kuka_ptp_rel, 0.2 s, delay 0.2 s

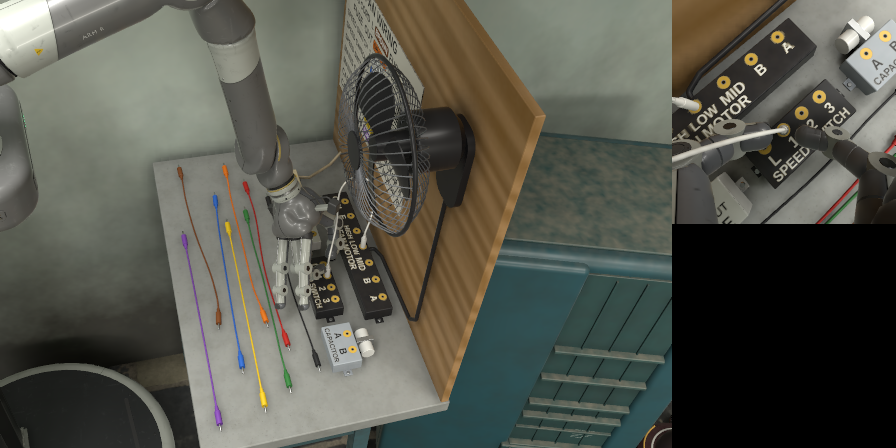R joints -4 65 -1 103 79 -31 80, 643 -86 60, 35 -42 -84, -78 -62 -2, 20, tips 0 -23 158, 30 124 157, 0 20 160, -30 125 157. Torso joints 958. Base. Camera 222 -960 1211, 30 61 -73, 93 -37 7

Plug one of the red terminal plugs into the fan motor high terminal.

PTP_REL {A1 -0.21, A2 -4.61, A3 0.74, A4 4.29, A5 -1.73, A6 1.67, A7 -1.90}
GRIP(20.4)
